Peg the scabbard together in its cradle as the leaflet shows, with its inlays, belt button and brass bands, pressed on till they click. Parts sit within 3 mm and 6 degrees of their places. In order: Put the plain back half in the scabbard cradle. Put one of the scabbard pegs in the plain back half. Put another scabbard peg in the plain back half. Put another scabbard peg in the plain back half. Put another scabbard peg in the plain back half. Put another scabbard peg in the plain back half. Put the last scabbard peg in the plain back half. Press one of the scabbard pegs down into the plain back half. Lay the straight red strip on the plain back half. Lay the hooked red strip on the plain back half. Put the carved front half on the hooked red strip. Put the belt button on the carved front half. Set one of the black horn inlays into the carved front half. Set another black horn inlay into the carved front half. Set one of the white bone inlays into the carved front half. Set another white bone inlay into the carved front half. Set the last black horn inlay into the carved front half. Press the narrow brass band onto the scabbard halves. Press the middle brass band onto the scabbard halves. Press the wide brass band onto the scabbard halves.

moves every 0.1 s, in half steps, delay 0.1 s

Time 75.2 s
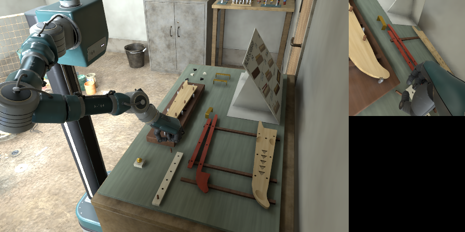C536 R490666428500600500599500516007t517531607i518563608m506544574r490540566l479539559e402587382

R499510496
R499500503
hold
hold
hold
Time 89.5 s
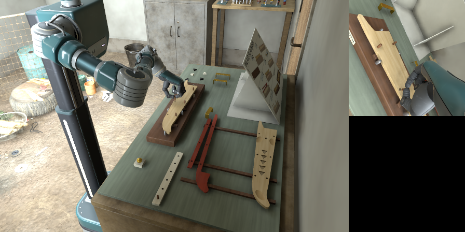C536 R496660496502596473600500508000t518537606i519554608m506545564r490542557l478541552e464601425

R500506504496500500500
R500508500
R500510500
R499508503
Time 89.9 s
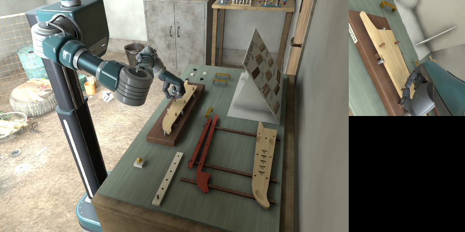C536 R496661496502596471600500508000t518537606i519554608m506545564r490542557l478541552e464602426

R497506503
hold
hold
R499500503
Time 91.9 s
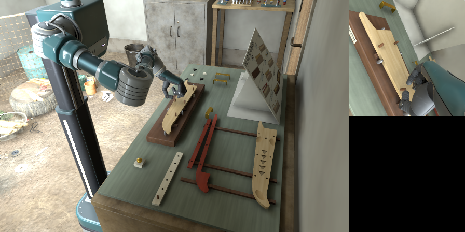C536 R496658494502596471600500507006t518532607i518562608m506543574r490541565l479539559e463600423

R486484411507510502500e443474412
R483490393507512502500e424474402
R482496385506512500500e406478399
R484498386508512499500e396478407
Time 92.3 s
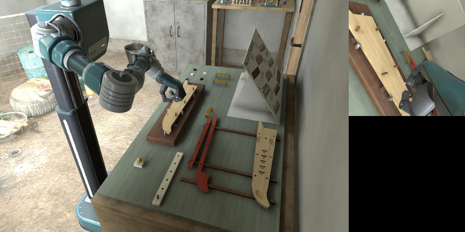C536 R493655475500597476600500500006t518532607i518562608m506543574r490540566l479539559e448595404

R484502386508512499500e389474416
R483504387508512499500
R483504387506512500500
R483504387506512500500
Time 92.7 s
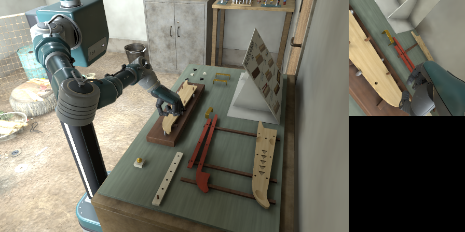C536 R489656448499598482600500491006t518532607i518562608m506543574r490540566l479539559e425591389

R484506386508512499500
R484508386508512499500e389474472
R484508384508512499500e399472483
R483508387508512499500
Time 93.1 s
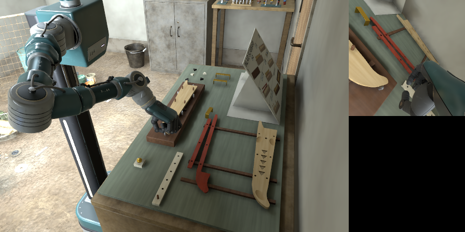C536 R487657427498599487599500484006t518532607i518562608m506543574r490540566l479539559e403586382

R483510387508514499500
R483512387507514497500
R484514384507512497500
R482514385506512498500
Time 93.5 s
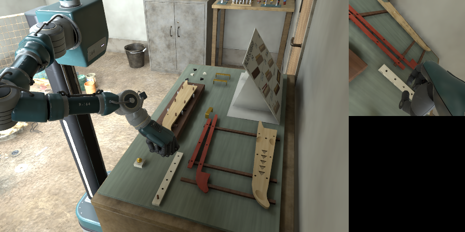C536 R483660403498600494597500474006t518532607i518562608m506543574r490540566l479539559e387583382

R483516387506512498500
R484520395507512497500
R487524415506510498500
R491522442503506497500
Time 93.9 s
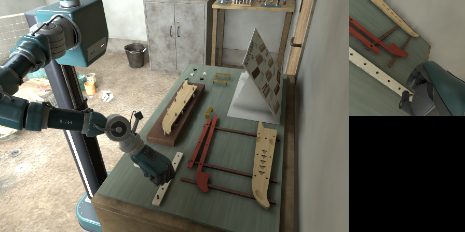C536 R480664378499600500594501466006t518532607i518562608m506543574r490540566l479539559e382583382

R496514474
R497504493
hold
hold
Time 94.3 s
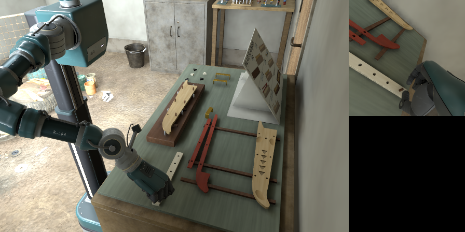C536 R480666374500600500594500465006t518532607i518562608m506543574r490540566l479539559e381583382

R498514507498502501500
R498530507
R500532506
R499522503500500500500
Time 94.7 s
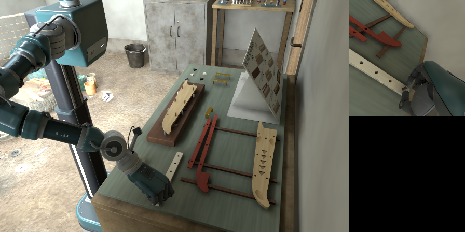C536 R480671375500600499593500465006t518532607i518562608m506543574r490540566l479539559e383585382

R497512503
hold
hold
Rt500503500i500497500
Rt500505500i501495500
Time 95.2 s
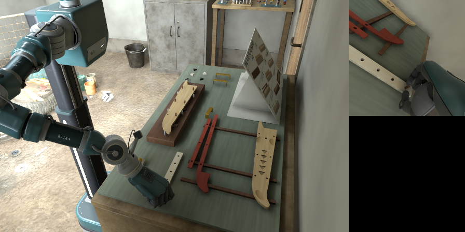C536 R479673375500600499593500465006t518532607i518562608m506543574r490540566l479539559e384585382

hold
Ri501495500
Ri500495500
Rt500501500i500495500
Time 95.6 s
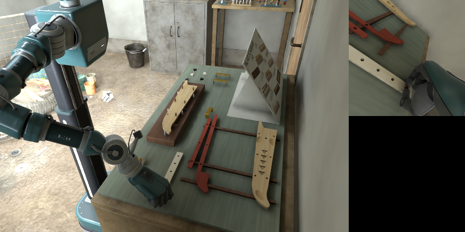C536 R479673375500600499594500465000t518537607i519556608m506543574r490540566l479539559e384585382

Rt500498499i500499499
Rt500501498i500498498m500500499r500500499l500500499
Ri501497498m500500497r500500497l500500497
Rt501503498i501496498
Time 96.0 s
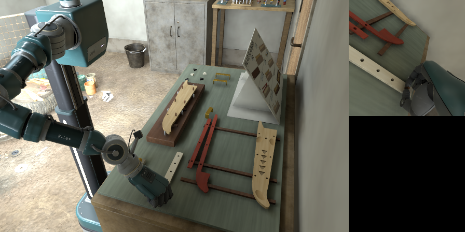C536 R480673375500600500594500465000t517536606i519555608m507543573r490540565l479539558e384585382

Rm500500497r500500497
Rt500502499m500500497r500500497l501501498
Rm500500497l501501498
Ri501496498m500500497r500500497l501501498
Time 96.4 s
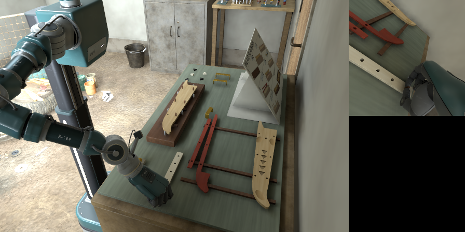C536 R480673375500600499594500465000t518537605i519555608m507543569r491540561l479540555e384585382

Rm500500497l500500498
R497496503m500500497r500501498l500501498
R496488501m500501498
R497478503i500495498m500501498r499501499l500501499
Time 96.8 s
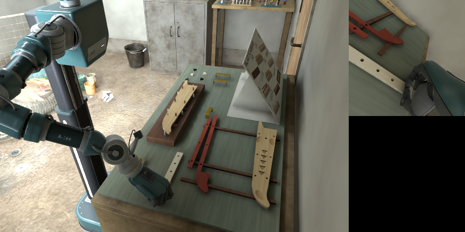C536 R480672375500600500594500465000t517537605i520555608m507544566r491540559l479541553e383585382

R497468514500498500500r499501499
R501460530500496500500
R506458560500492500500t501503499r500501499
R508462589500488500500e504492499
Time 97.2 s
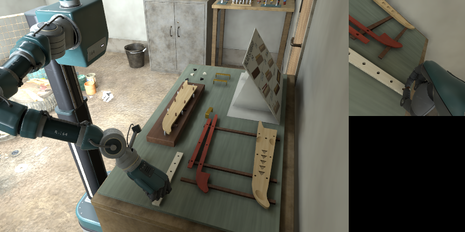C536 R479666378500600500594500466000t517536605i519553607m507545564r490541558l479541552e381583382

R508468606500486500500e510492498
R510474610500486500500
R508480610500486500500
R508484610500486500500
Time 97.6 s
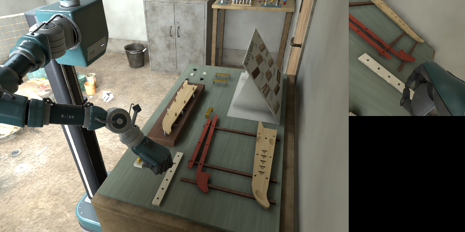C536 R481660399500600499597500475000t518536605i519553608m507545564r490542557l479541552e385583382

R508486610500486500500
R508488612502486499500
R508492612502486499500e560508501
R508494612500484500500
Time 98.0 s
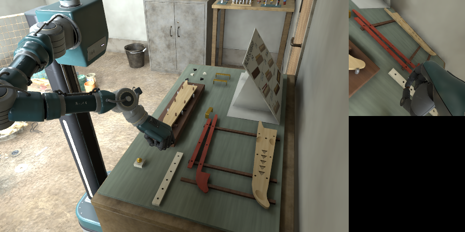C536 R483657422500600500599500485000t518536605i519553608m507545564r490542557l479541552e395585382

R510494610500484500500
R508496610500486500500
R508498610500486500500
R508502612500486500500e593524525
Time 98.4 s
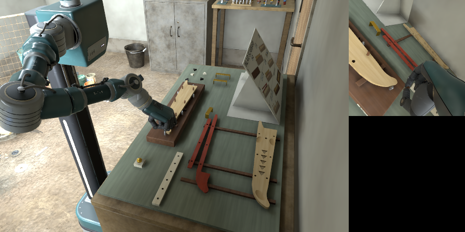C536 R485657444500600500600500496000t518536605i519553608m507545564r490542557l479541552e411589384

R510506610502486499500e593522531
R508510604502486499500
R504516584500488500500
R502518557
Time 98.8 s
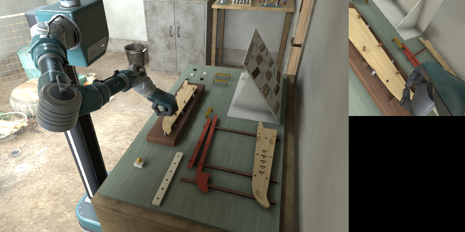C536 R487658466500600500600500506000t518536605i519553608m507545564r490542557l479541552e429595391

R501512530500496500500
hold
hold
hold
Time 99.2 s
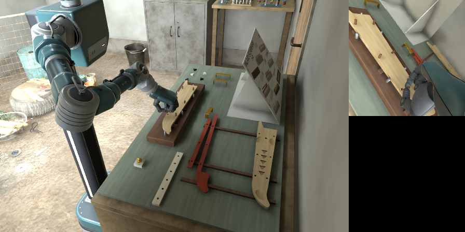C536 R487661471500600500600500508000t518536605i519553608m507545564r490542557l479541552e432597393

hold
R502504506
R503510507
R502514506
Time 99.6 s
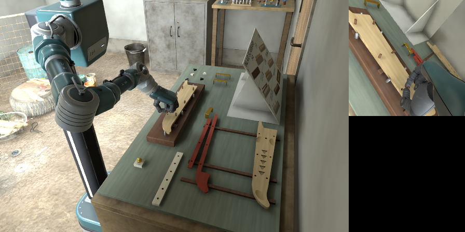C536 R488662472500600500600500508000t518536605i519553608m507545564r490542557l479541552e433598394

R501512504
R499508503
R499508503
hold
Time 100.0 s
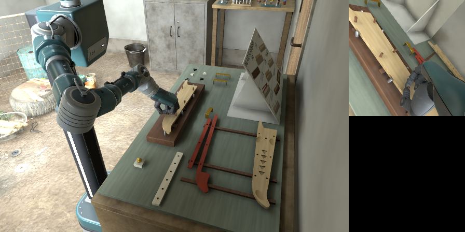C536 R488664472500600500600500508000t518536605i519553608m507545564r490542557l479541552e433599394

hold
hold
Rt500502500
Rt500501500i500499499
Rt500499500i500501500
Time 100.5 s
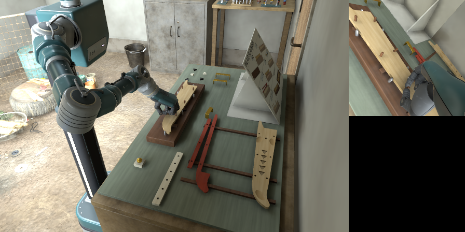C536 R488664472500600500600500508000t518536606i519553608m507545564r490542557l479541552e433599394

hold
Rt500498500i500502500
Rt500497500i500503500
Rt500496500i499504500
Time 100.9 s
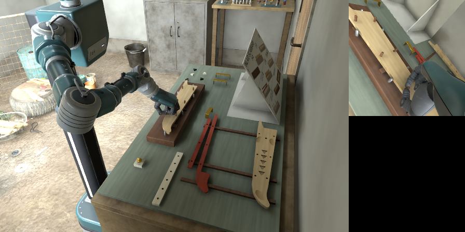C536 R488664472500600500600500508001t518534606i519556608m507545564r490542557l479541552e433599394

Ri499506500m500499503r500500502l500499502
Rt500500501m500500506l500500503
Rm500500506r500499506l500499503
R497498503m500500506l500500503
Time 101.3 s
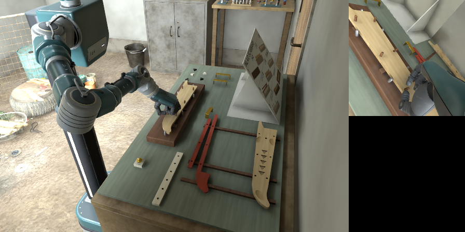C536 R488664472500600500600500508006t518532606i518561608m507544568r490542559l478541554e433599394

R497488503m500500502r500500503l500499502
R499476503m500500502r500500502l500500502
R499466503m500500502r500500502l500500502
R499460503e502472495
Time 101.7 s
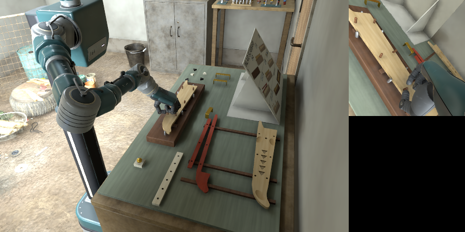C536 R488661472500600500600500508005t518532607i518562608m507544572r490541564l478540557e433597394

R499458503
R499462503r500499501l501499501
R499476503
hold
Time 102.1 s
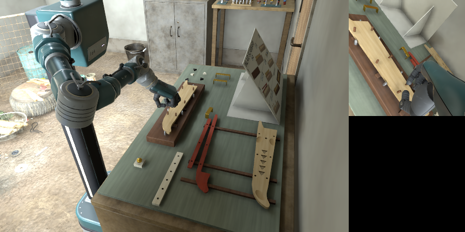C536 R488653472500600500600500508005t518532607i518562608m507544574r490540566l478540559e433593393

R499498503
hold
R500498504500502500500t500499500
R503496507500510500500
R506494511498520501500
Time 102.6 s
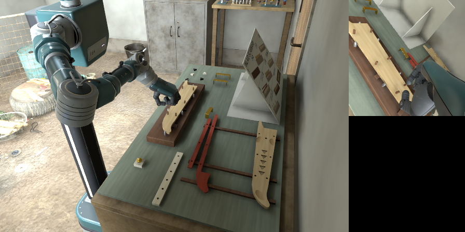C536 R488652472500600501600500505006t518532607i518562608m507544574r490540566l479539559e434593394

R509496514498530501500
R511498517499536498500
R512500519499538498500e546516536
R512500519498538501500
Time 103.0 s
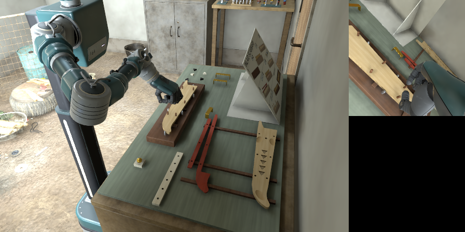C536 R491652475500600500598500478006t518532607i518562608m507544574r490540566l479539559e443596400

R513500518498538501500
R513502518500540500500
R512502519500540500500
R512504519498540501500
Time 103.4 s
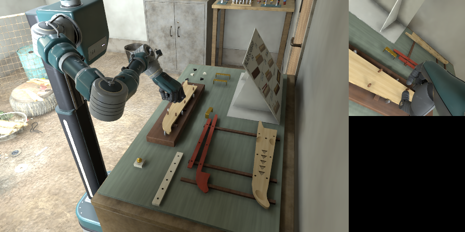C536 R494652478500600501589500455006t518532607i518562608m507544574r490540566l479539559e451601409

R512502519498538501500e539510547
R512504519498538501500e543488546
R513504518497538499500e547468544
R513504518497540499500e545466545
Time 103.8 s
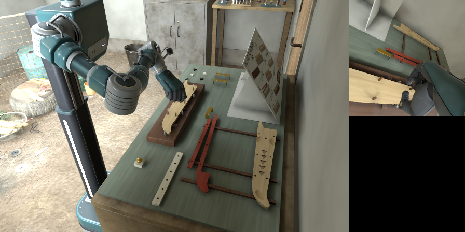C536 R496653482500600500574500432006t518532607i518562608m507544574r490540566l479539559e460600419

R512504519500540500500e540464543
R512504519500540500500e536466544
R513502517498538501500e533466547
R513504517498538501500e530466546
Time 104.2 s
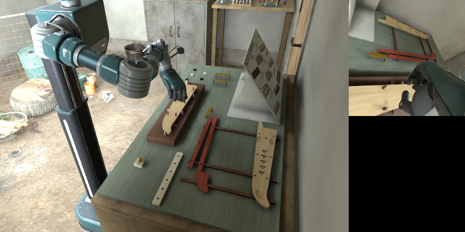C536 R499654485500600499549499413006t518532607i518562608m507544574r490540566l479539559e468593429

R512504519500540500500e528464545
R512506519500540500500e522480541
R513506518500538500500e515504539
R513506518500538500500e510522539
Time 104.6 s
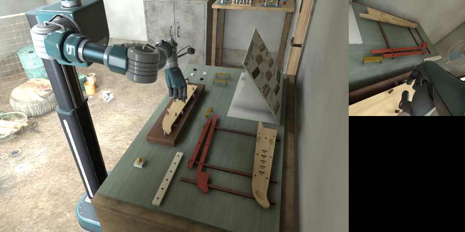C536 R502655489500600500522500403006t518532607i518562608m507544574r490540566l479539559e472589438

R512508519500538500500e508520533
R511508517500538500500e509516535
R509510514500532500500e507512529
R506510511500524500500e504510522
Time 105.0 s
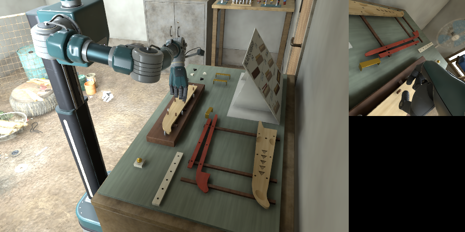C536 R505657492500600500497500400006t518532607i518562608m507544574r490540566l479539559e474593444

R503506507500512500500
hold
R498500501
hold
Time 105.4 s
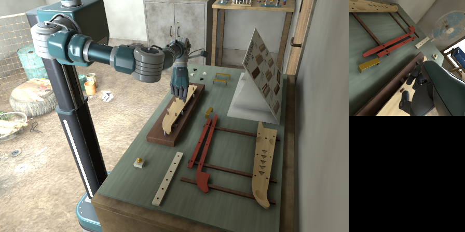C536 R505658492500600500494500400006t518532607i518562608m507544574r490540566l479539559e474594446

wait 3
R498500501
hold
hold
R496512501
R494524502
R494528502
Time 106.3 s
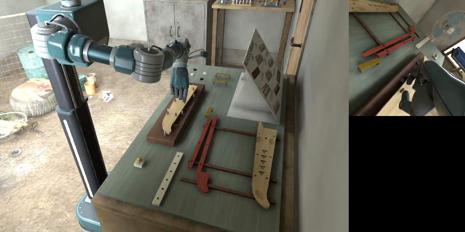C536 R505660492500600500494500400006t518532607i518562608m507544574r490540566l479539559e474595446

R497520503e495524504
R498510505
R498504505
R500500504
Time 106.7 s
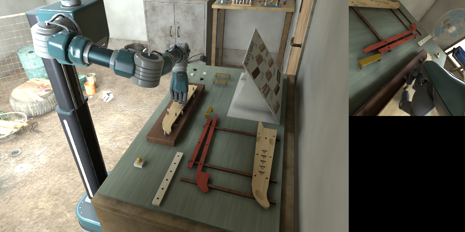C536 R504663493500600500494500400006t518532607i518562608m507544574r490540566l479539559e473598447

hold
hold
Rt500503500i500497500
Rt500505500i501495500
hold
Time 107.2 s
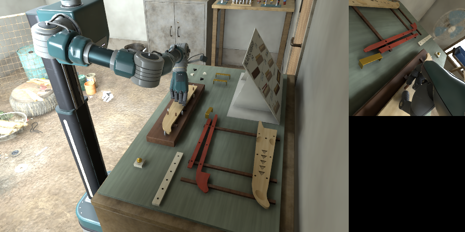C536 R505663493500600500494500400004t518533607i518561608m507544574r490540566l479539559e473598447

Ri501495500
Ri500495500
Rt500501500i500495500
Rt500498499i500499499
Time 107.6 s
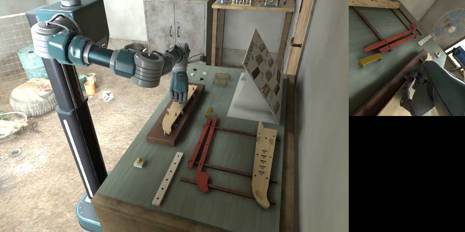C536 R505663493500600500494500400000t518536607i519555608m507544574r490540566l479539559e473598447

Rt500501498i500498498m500500498r500500498l500500499
Rm500500497r500500497l500500497
Rt500503499i500497499m500500497r500500497
R497502503i500498499
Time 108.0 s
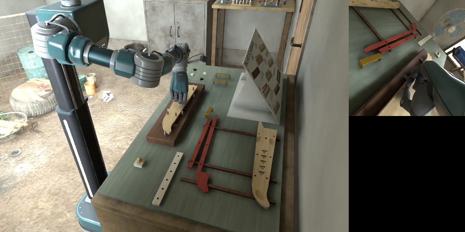C536 R505663493500600500494500400000t517536606i519554607m507544571r490540563l478539557e473598447

Rt500501500i500499500m500500501r500500501l500500501
Rt500499500i500501500m500500502r500500502l500500502
Rt500498500i500502500
R498500501t500497501i500502500
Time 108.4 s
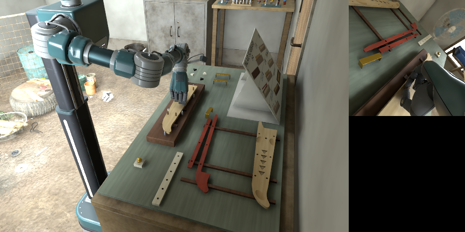C536 R504664493500600500494500400000t517536606i519555608m507544572r490540564l478539558e473599447

Rt500496500i499503500
Rt500498500i499504500
Rt500501500i499504500m500500501r500500501l500500501
R499498503t500501500
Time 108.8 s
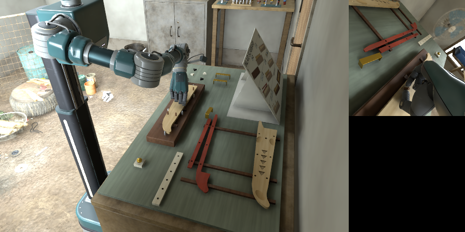C536 R504664493500600500494500400004t517532606i518559608m507544573r490540565l478539558e473599447

R499488503l501500501
R498478501m499500501
R498474501e506476498
R498476501e506474500
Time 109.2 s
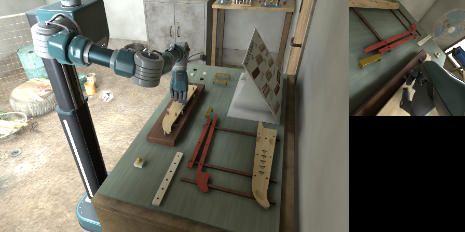C536 R504661493500600500494500400003t517533606i518560608m506544574r490540566l479539559e474596446

R499484503e504482500
hold
hold
hold
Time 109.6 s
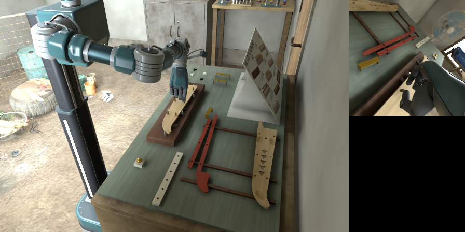C536 R505658493500600500494500400003t517533606i518560608m506544574r490540566l479539559e474594446

R498488501
R498478501e504478499
R498474501e504474500
R499478503e504476500
R499486503
